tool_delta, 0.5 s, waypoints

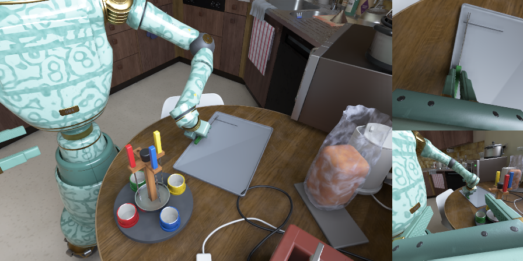R -391 386 420, 72 7 69, 69 -11 -71, 110. L 24 622 724, 27 83 49, 88 0 -48, 11. Base. Camera 648, 1 64 77, 100 -1 0

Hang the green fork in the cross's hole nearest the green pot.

R500501500 L507500483500500500489 B500500500
